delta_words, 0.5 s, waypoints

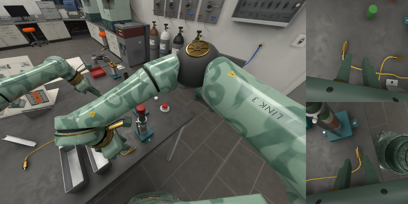R -108 399 162, 29 94 20, 58 0 -82, 24. L -325 395 457, 36 90 23, 57 -2 -82, 22. Base. Camera 494, 0 71 70, 100 0 0

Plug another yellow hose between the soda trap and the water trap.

R right 3 down 23 away 3 tipleft 1 L left 6 down 26 away 35 tipaway 0 B500500500
